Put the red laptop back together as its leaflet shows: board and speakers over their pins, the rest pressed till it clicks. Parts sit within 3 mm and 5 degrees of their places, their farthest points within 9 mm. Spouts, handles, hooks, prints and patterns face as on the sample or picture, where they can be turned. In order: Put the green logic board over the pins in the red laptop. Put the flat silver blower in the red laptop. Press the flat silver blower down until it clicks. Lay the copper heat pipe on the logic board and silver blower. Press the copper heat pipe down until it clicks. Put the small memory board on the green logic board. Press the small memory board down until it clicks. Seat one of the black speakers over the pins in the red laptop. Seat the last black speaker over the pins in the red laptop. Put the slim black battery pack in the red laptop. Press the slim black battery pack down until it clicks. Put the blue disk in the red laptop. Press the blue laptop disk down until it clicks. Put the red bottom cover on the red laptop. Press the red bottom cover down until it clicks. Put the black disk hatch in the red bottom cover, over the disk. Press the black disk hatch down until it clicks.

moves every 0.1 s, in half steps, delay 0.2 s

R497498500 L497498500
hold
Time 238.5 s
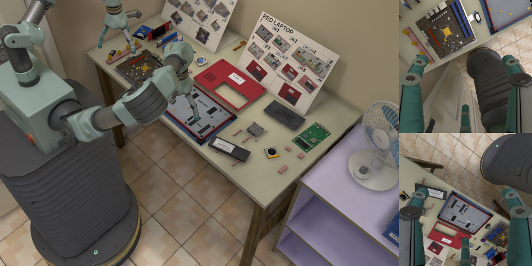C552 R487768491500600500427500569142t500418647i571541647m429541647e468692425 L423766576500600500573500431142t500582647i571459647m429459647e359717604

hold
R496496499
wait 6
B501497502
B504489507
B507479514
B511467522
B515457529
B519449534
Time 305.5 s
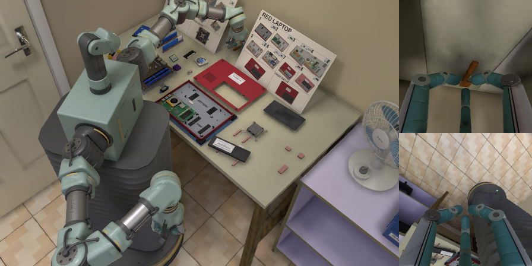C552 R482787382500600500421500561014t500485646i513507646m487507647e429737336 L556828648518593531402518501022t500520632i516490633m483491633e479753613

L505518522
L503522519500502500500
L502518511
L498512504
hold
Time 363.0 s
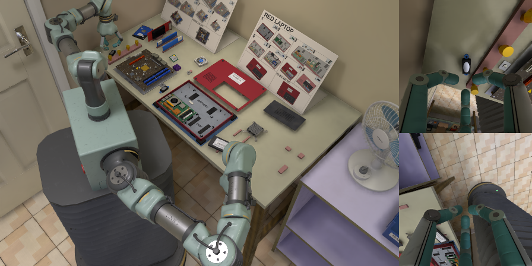C552 R532787408500600500400500501014t500485646i513507646m487507647e517737340 L395822633496599490598505517027t500522632i519489633m481489633e361756579

L500498498t500499500
L500502498
L502512498500500498500
L502522498498500496500
L502532498498500494500
L500540498498500494500
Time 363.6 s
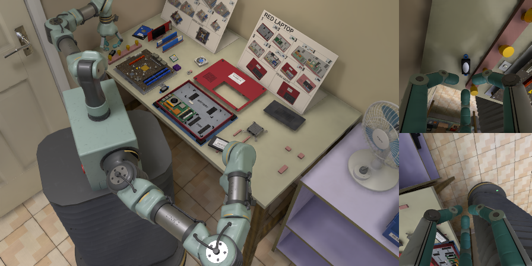C552 R532787408500600500400500501014t500485646i513507646m487507647e517737340 L395823633497599490598505517027t500521632i519489633m481489633e361756579

L500540500500500494500
L498534500500500494500
L500522498
L500512498
L500504498
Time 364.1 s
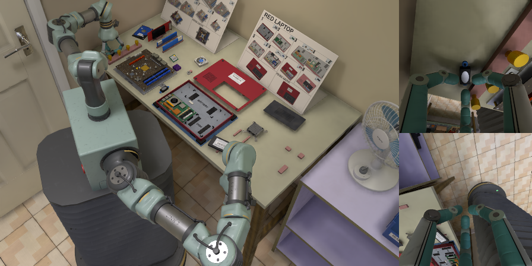C552 R532787408500600500400500501014t500485646i513507646m487507647e517737340 L395831633501599488599501517027t500521632i519489633m481489633e362758579

hold
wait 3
L498498498t500495500i496502500m504503500
L496498498
Li496502500m504503500
Lt500501500i500501500m505502500
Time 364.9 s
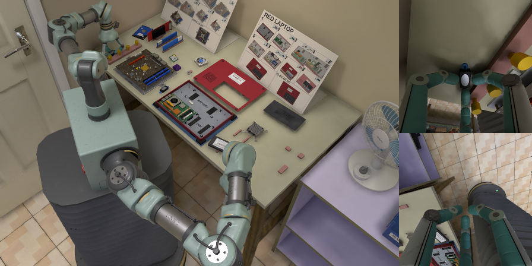C552 R532787408500600500400500501014t500485646i513507646m487507647e517737340 L395833633501599489599500517025t500520632i518490633m482490633e362758579

Lt500499499i497503498m502501499
Lt500497497i495504496m504502497
Li495503497m502501498
Lt500497498
hold
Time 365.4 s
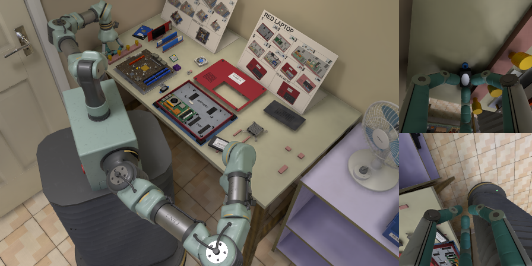C552 R532787408500600500400500501014t500485646i513507646m487507647e517737340 L395833633501599489599500517020t500519633i517490633m486492632e362758579

hold
L500492498i496504497e502506502
L502482496
L511460487t500496498
L528440474
L555436452500504500500
L583444430500506500500i496505497e498496500
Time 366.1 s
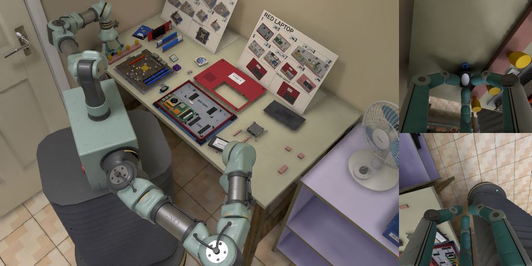C552 R532787408500600500400500501014t500485646i513507646m487507647e517737340 L395831633501599489599500516020t500519633i516490633m486492632e361759579

L604460413500510500500e504500504
L618474408500512498500t500499500i494508496m502501499e517502511
L624486410500514498500t500499500i498512498m502501499e531502520
L601496423498512500500m503501499e531498520
L559496450t500498500i498502500e521500513
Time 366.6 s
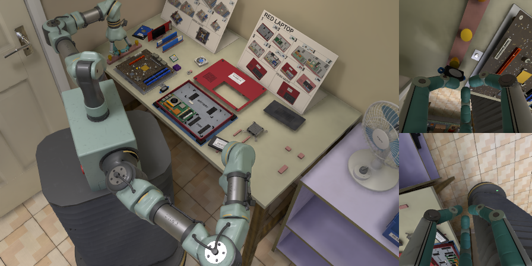C552 R531787408501600500400501501014t500485646i513507646m487507647e517737340 L411821620501599489599501513014t500515631i512490630m488493631e360757578

Lt500497501i499501502m502501502
L501496492t500497502i498501503
Lt500497501i498501502m502501502
Lt500496501i496502501m503502501
Lt500495500i495503500m504503500
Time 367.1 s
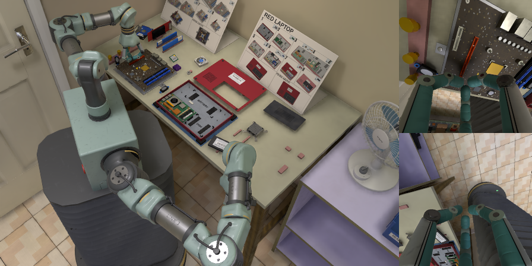C552 R532787408500600500400500501014t500485646i513507646m487507647e517737340 L424820610500599489600501507007t500512632i510494632m491494632e364758581

Lt500506500i506497500m494497500
L496496498502502500500t500513501i511494500m489494500
L492496501504504502500t500511500
L484496505508508505500i506496500
L475496510515514509500
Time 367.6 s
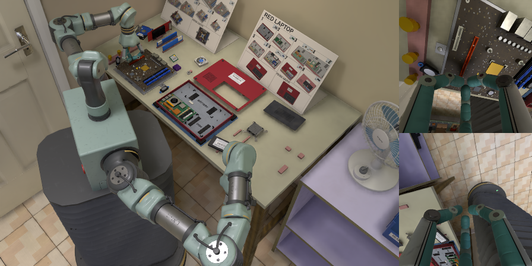C552 R532787408500600500400500501014t500485646i513507646m487507647e517737340 L424820610500599488600501507012t500515633i512493633m488493633e364758581

L465494516521522513500
L455494521527528514500
L449494523531530514500
L447494524535532514500
L445494524535532512500
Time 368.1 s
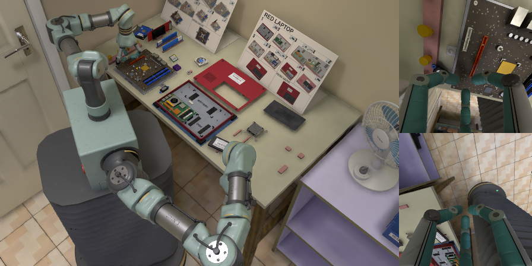C552 R532787408500600500400500501014t500485646i513507646m487507647e517737340 L419820613493600500600507497025t500521633i518489633m482490633e361757579

L449494523533530512500e462500470
L455496519529526508500
L467496514522520507500
L477496510516514503500
hold
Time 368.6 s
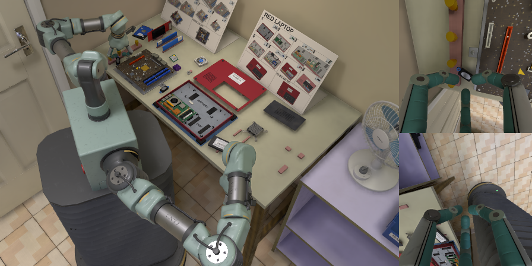C552 R532787408500600500400500501014t500485646i513507646m487507647e517737340 L408820619487596525596518478026t500521633i518489633m482490633e353756573

L494498500
hold
hold
hold
hold
L498496498
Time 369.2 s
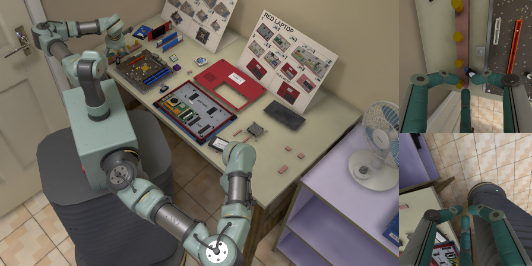C552 R532787408500600500400500501014t500485646i513507646m487507647e517737340 L405820621488594532594521474026t500521633i518489633m482490633e350756570

L498494498500496500500
L498488496498490500500
L498482494496482498500
L497474492494472496500
L497468492492464495500
L497464492489458493500
L497462492489456493500e513500511
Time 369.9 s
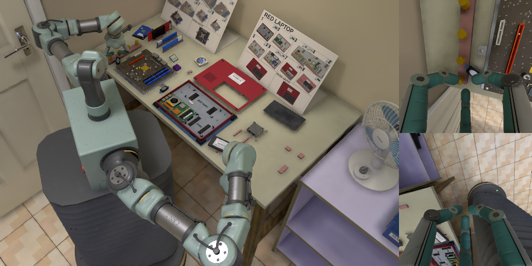C552 R532787408500600500400500501014t500485646i513507646m487507647e517737340 L405817620485595529597520484026t500521633i518489633m482490633e350755571

L497466492491462493500
L497472492494468494500
L498482494496480496500
L498488496498488498500
hold
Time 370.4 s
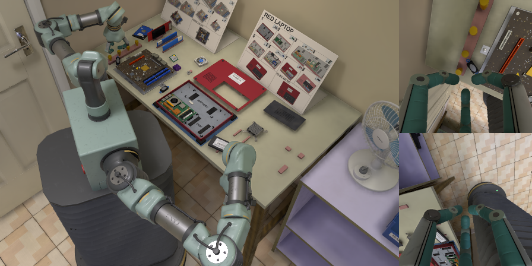C552 R532787408500600500400500501014t500485646i513507646m487507647e517737340 L404811619484597518598515510026t500521633i518489633m482490633e352755573

L500496498500498500500
hold
hold
hold
Lt500503502i502499502m498498502
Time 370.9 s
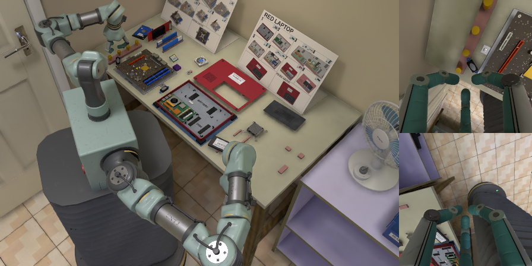C552 R532787408500600500400500501014t500485646i513507646m487507647e517737340 L404810618483597517598514513026t500521633i518489633m482490633e353754573

Lt500515510i513493510m487492510
Lt500537516i532482516m468481516
Lt500551511i545474511m455474511
Lt500540504i540477503m460477503
Lt500525497
Lt500511498
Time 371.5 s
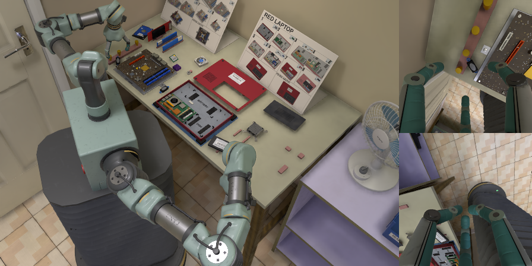C552 R532787408500600500400500501014t500485646i513507646m487507647e517737340 L404810618483597517598514513112t500565649i555468650m445468650e353754573

hold
hold
Lt500488500i493504500m507504500
Li490506500m510506500
Lt500490499i491505499
Lt500494499i492505499m508505499
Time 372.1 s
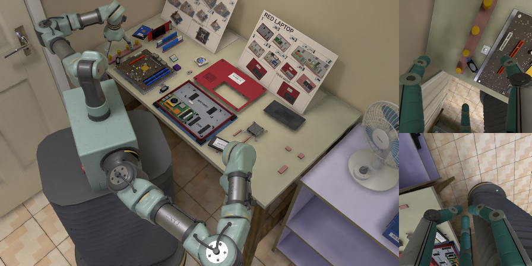C552 R532787408500600500400500501014t500485646i513507646m487507647e517737340 L404810618483597517598514513137t500575648i567462647m433461648e353754573

Lt500494499i491505499m508505499
Lt500495500i490506500m509505499
Lt500494500i489506500m510506500
Lt500493500i489506500m511506500
Lt500493500i489506500m511506500
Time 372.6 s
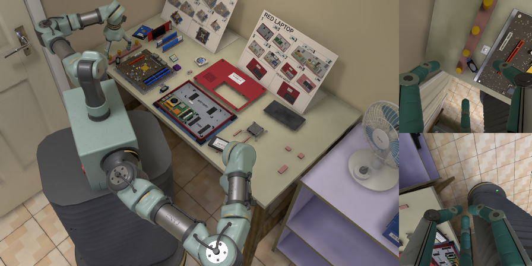C552 R532787408500600500400500501014t500485646i513507646m487507647e517737340 L404810618483597517598514513107t500564646i552470646m447470646e353754573

Lt500492500i489506500m510506500
Lt500492500i490506500m510506500
Lt500492500i490506500m510506500
Lt500492500i490506500m510506500
Lt500488500i490506500m510506500
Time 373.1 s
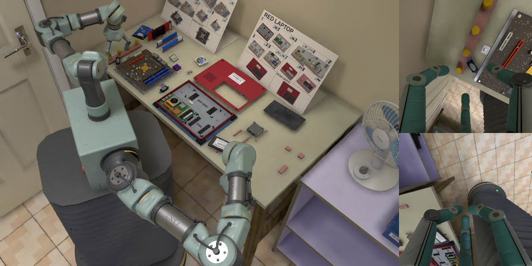C552 R532787408500600500400500501014t500485646i513507646m487507647e517737340 L404810618483597517598514513075t500552647i536479646m463479647e353754573

Lt500488500i496503500m509505500
Lt500488500i496503500m504503500
Lt500488500i497502500m503502500
Lt500498500i495503499m505503499
Lt500491497i485508494m515508494
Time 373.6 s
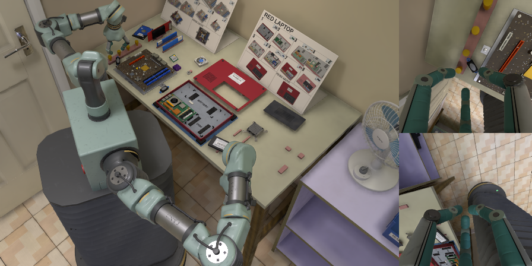C552 R532787408500600500400500501014t500485646i513507646m487507647e517737340 L404810618483597517598514513046t500535647i526485647m475486647e353754573

Lt500498500i498501500m502501500
Lt500491498i493504497m507504497
Lt500500502i507496503m493496503
hold
Lt500502501
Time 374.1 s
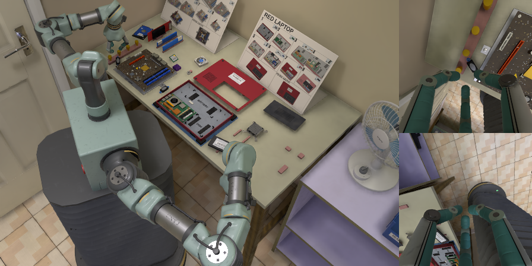C552 R532787408500600500400500501014t500485646i513507646m487507647e517737340 L404810618483597517598514513026t500525645i517490644m483490644e353754573

hold
L498498496
L498500496
L498502498
L500504498
L500504498
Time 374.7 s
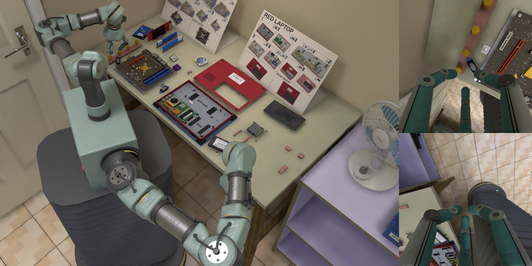C552 R532787408500600500400500501014t500485646i513507646m487507647e517737340 L404810618483597517598514513037t500527646i523487647m477487647e353754573

L500506498
L500506498
L498508498
L498508498
L498510498
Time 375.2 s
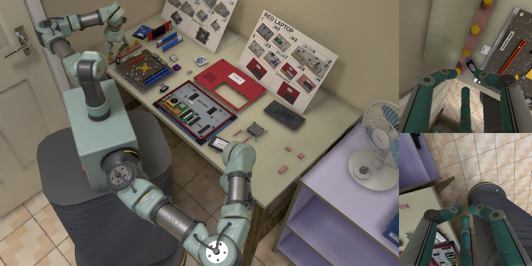C552 R532787408500600500400500501014t500485646i513507646m487507647e517737340 L404812618483597517598514513037t500527646i523487647m477487647e353755573

L498510498
L500510498
L500510498
L500508498
L498508498
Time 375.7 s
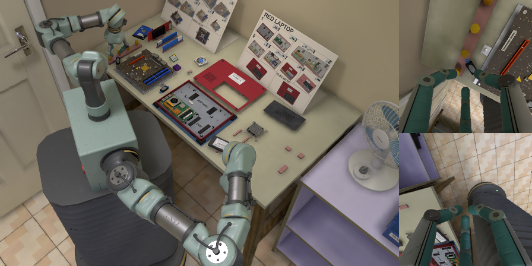C552 R532787408500600500400500501014t500485646i513507646m487507647e517737340 L404815618483597517598514513037t500527646i523487647m477487647e353755573

L498508498
L498508498
L498506498
L500504498
L500502498
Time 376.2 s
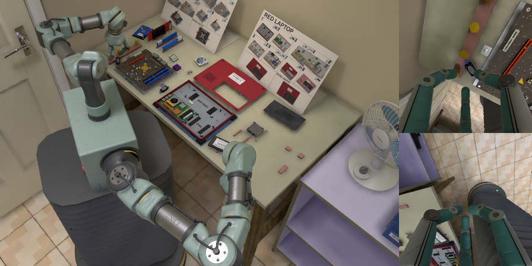C552 R532787408500600500400500501014t500485646i513507646m487507647e517737340 L404817618483597517598514513037t500527646i523487647m477487647e353756573

L500502498
hold
hold
hold
hold
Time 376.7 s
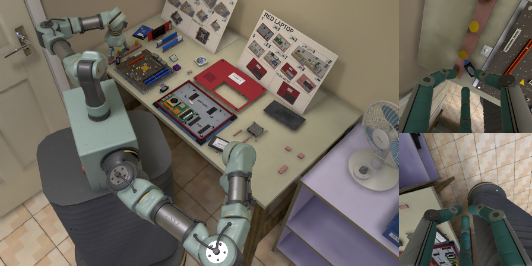C552 R532787408500600500400500501014t500485646i513507646m487507647e517737340 L404818618483597517598514513037t500527646i523487647m477487647e353756573

hold
hold
L498498498
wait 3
L500498498
L500500498
L500506498
L500514498
L500522498500500502500e506514504
L500530498e508514505
L500532498
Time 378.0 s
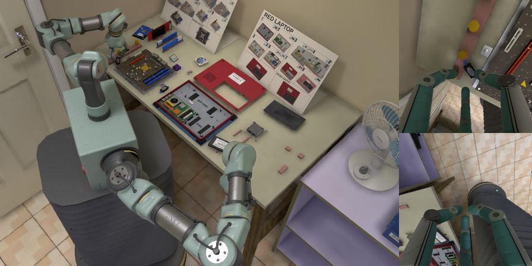C552 R532787408500600500400500501014t500485646i513507646m487507647e517737340 L404820618483597517598515513037t500527646i523487647m477487647e353756573

L498534498500502502500
L498530498
L498524498500500502500
L500514498500500502500
L500506498
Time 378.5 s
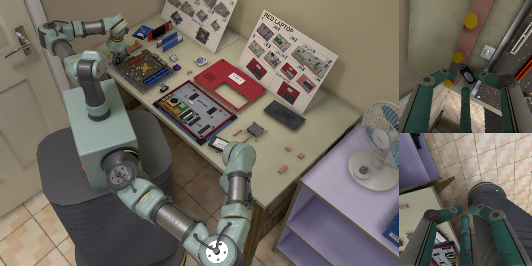C552 R532787408500600500400500501014t500485646i513507646m487507647e517737340 L404827618482597517598516512037t500527646i523487647m477487647e354758574

hold
hold
L498498498
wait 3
Lt500496500i496502500m504502500
Lt500488500i490506500m511506500
Li490506500
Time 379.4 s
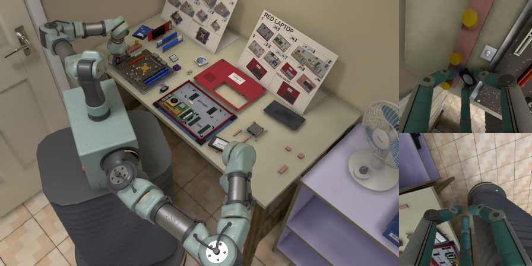C552 R532787408500600500400500501014t500485646i513507646m487507647e517737340 L404829618481597517598517512037t500527646i523487647m477487647e355759575

Lt500493500i494503500m505503500
Lt500497497i497504497m502503497
Lt500494495i494507494m506506494
Lt500493495i493507494m507507494
Lt500490496i492506496m508506496
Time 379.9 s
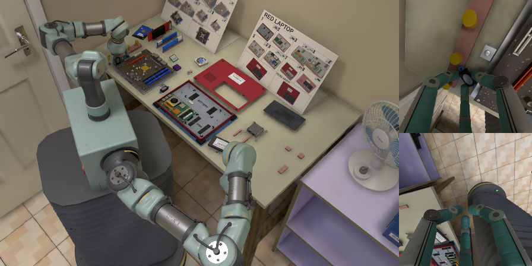C552 R532787408500600500400500501014t500485646i513507646m487507647e517737340 L404829618481597517598517512025t500521648i517488648m484489648e355759575

Li494505498m505505498
Lt500490497i494505498m506506498
hold
hold
hold
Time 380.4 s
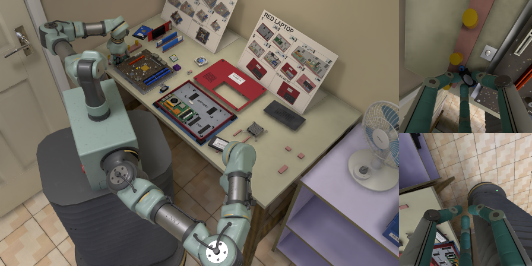C552 R532787408500600500400500501014t500485646i513507646m487507647e517737340 L404829618481597517598517512020t500521647i513490645m487490645e355759575

hold
L500490498
L500478498
L504452496
L509428489
L534416472500504498500e509484507
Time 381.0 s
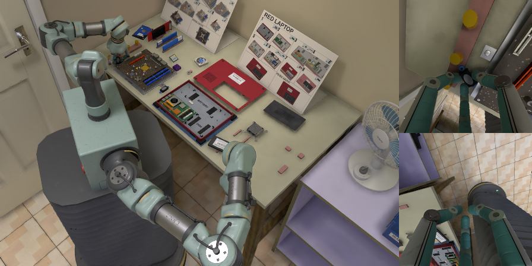C552 R532787408500600500400500501014t500485646i513507646m487507647e517737340 L404828618481597517598517512019t500522647i512490645m488490645e355758575

L563422452498510498500e523490518
L592448434496516496500
L607474423494522496500
L613494418494524494500
L615502416492526495500
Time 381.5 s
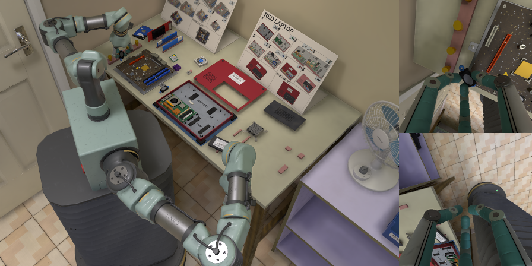C552 R532787408500600500400500501014t500485646i513507646m487507647e517737340 L413814612483597517598516508019t500522647i512490645m488490645e357756577

L614504414491526493500
L614504414491528493500
L614504414491528493500
L615504416492528495500i497506497
L615504416490526495500
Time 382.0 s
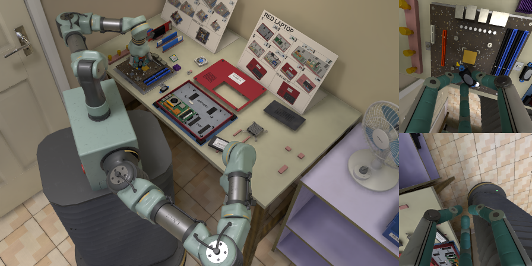C552 R532787408500600500400500501014t500485646i513507646m487507647e517737340 L437814595490598514599512489019t500522647i512490645m488490645e373754586

L615502416490526495500i495506497
Re502500504 L615502416490526495500e630488523
L615504416490528495500
L615504418490528497500
L617504416490528497500
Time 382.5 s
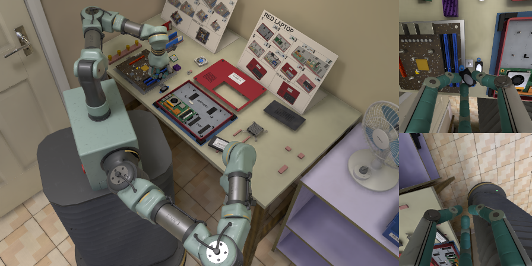C552 R532787408500600500400500501014t500485646i513507646m487507647e517737340 L462815578495599509595507469019t500522647i512490645m488490645e397752593

L617504416490526497500
L617504416490526497500
L615502418490526497500
L615504418490528497500
L615504418490528497500
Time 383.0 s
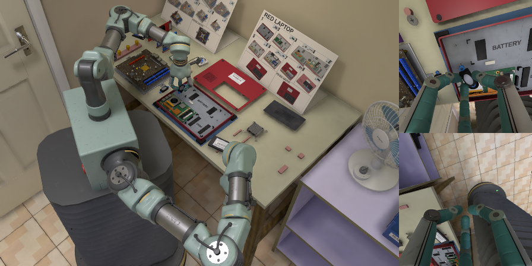C552 R532787408500600500400500501014t500485646i513507646m487507647e517737340 L486817561498600503587503451019t500522647i512490645m488490645e426751593

L615504416490528499500
L615504416492526499500
L613506418492524499500
L601512427494518498500
L586518438494512498500
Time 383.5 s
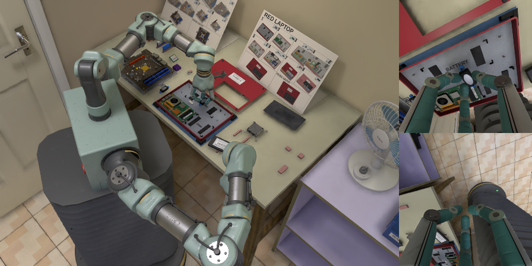C552 R532787408500600500400500501014t500485646i513507646m487507647e517737340 L511818543499600496576498435019t500522647i512490645m488490645e452753584

L555522460
L529520480
L508514493
hold
hold
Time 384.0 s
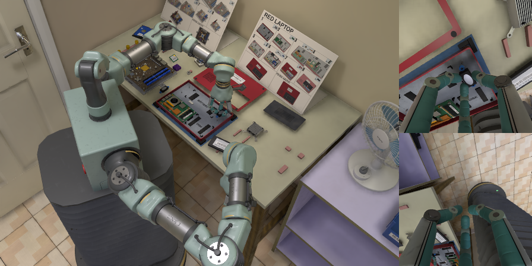C552 R532787408500600500400500501014t500485646i513507646m487507647e517737340 L527822531498600492570496428019t500522647i512490645m488490645e469756573

hold
hold
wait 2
L496498504
hold
hold
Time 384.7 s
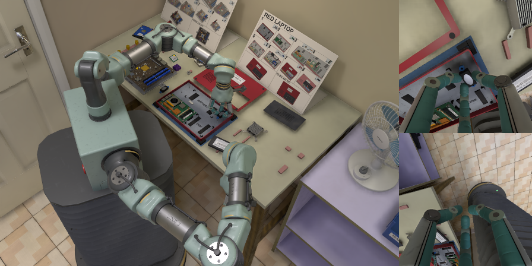C552 R532787408500600500400500501014t500485646i513507646m487507647e517737340 L528823531499600492570495428019t500522647i512490645m488490645e469757573

hold
hold
hold
L496496500
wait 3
L498500500
L498502500
L498508500
L496512500498500500500
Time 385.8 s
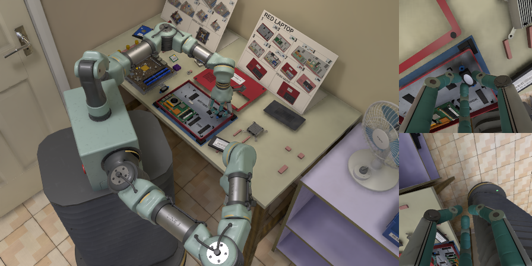C552 R532787408500600500400500501014t500485646i513507646m487507647e517737340 L527823532499600492570495428019t500522647i512490645m488490645e468757573

L496516500
L496518500496500500500
L498514500
hold
hold
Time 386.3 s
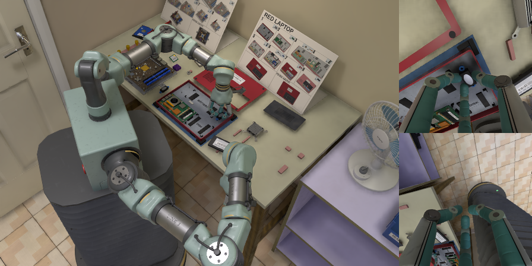C552 R532787408500600500400500501014t500485646i513507646m487507647e517737340 L527826532499600491570495428019t500522647i512490645m488490645e468759573

L498500500
hold
hold
hold
Lt500495498i498503498m502503498
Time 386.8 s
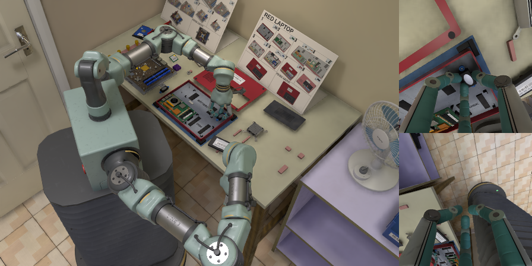C552 R532787408500600500400500501014t500485646i513507646m487507647e517737340 L527827532499600491570494429019t500522647i512490645m488490645e468760573

Lt500499500i500500501m501500500
Lt500501500i501499500m499499500
Lt500503500i503499500m497499500
Lt500504500i504498500m496498500
Li504498500m496498500
hold
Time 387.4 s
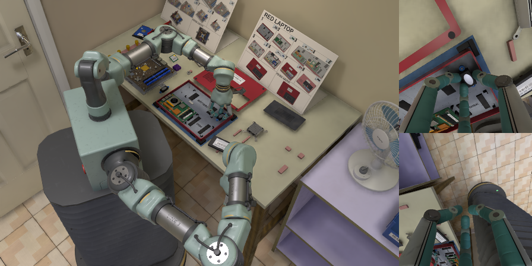C552 R532787408500600500400500501014t500485646i513507646m487507647e517737340 L527827532499600491570494429022t500524647i513489645m488489645e468760573

Lt500501500
Lt500501500m499500500
Lt500502500
hold
Lt500502500
L498496500
L498494500t500502500
L498486500
L496478500
L496476500
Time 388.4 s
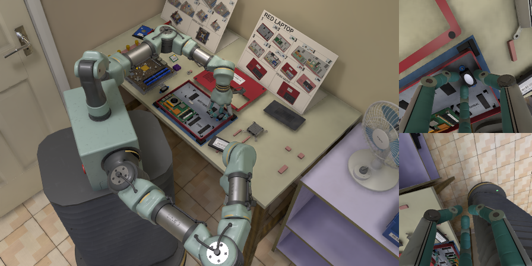C552 R532787408500600500400500501014t500485646i513507646m487507647e517737340 L527827532499600491570494429029t500526647i517487645m483487645e468760573

L496478500t500499501i502500501m497499501
L498486500t500498500i504500501m496500501
Li504500501m496500501
Li503500501
hold
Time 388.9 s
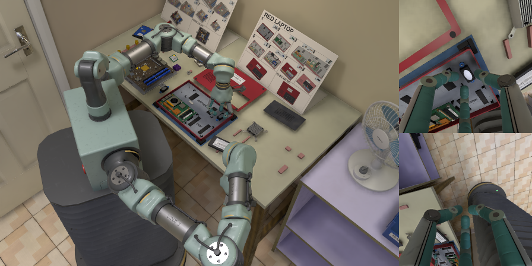C552 R532787408500600500400500501014t500485646i513507646m487507647e517737340 L527824532499600491570494429032t500527647i518488646m481487646e468757574

hold
Li501500500m499500500
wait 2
L498498498502500500500t500495500i496502500m503502500
L498498496504500500500
L499496492510500497500t500495500i496502500m504502500
L501496490514500497500t500495500i496503500m504502500
L501496490516500497500t500495500i496503500m504502500
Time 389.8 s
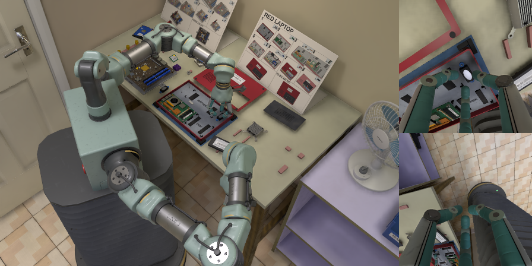C552 R532787408500600500400500501014t500485646i513507646m487507647e517737340 L527824531499600491570495429029t500522647i519489647m481489646e468757573

L499498492t500495500i496503500m504502500
L498498496506500500500t500495500i495502500m504503500
Lt500495500i495502500m504503500
Lt500495500i495503500m504503500
Lm504502500
